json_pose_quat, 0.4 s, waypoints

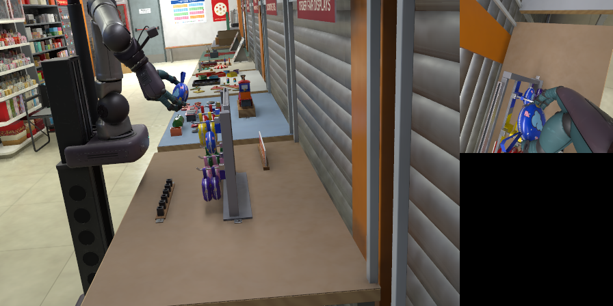R 337 -287 388, 59 63 -50, 11 -68 -72, 63, tips 15 8 125, 24 86 125, 6 86 125, -10 43 56, -22 42 51. Base. Camera 493 -1650 617, -1 95 -30, 100 -1 -9
{"arm": {"position": [0.337, -0.287, 0.388], "rotation": [0.392, -0.864, 0.075, -0.307], "gripper": 0.063, "thumb": [0.015, 0.008, 0.125], "index": [0.024, 0.086, 0.125], "middle": [0.006, 0.086, 0.125], "ring": [-0.010, 0.043, 0.056], "little": [-0.022, 0.042, 0.051]}, "base": [0.000, 0.000, 0.000]}

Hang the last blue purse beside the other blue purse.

{"arm": {"position": [0.295, -0.302, 0.280], "rotation": [0.400, -0.727, 0.262, -0.493], "gripper": 0.047, "thumb": [0.016, 0.023, 0.124], "index": [0.023, 0.079, 0.125], "middle": [0.006, 0.079, 0.124], "ring": [-0.010, 0.043, 0.055], "little": [-0.021, 0.041, 0.051]}}
